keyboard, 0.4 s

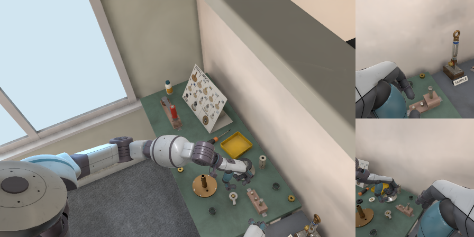R 51 1122 370, -30 88 37, 78 0 63, 119, tips 21 -14 152, 30 130 154, 6 130 155. L 84 1282 639, 11 94 -33, -95 0 -32, 13, tips 24 -34 133, 26 -80 135, 8 -54 93. Camera 1438, -11 77 63, 99 15 0

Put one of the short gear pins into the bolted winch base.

L> d23 f26 w3 i2 q2 j1 x2 thumb 0 -4 -1 index -1 3 -1 middle 0 0 -1
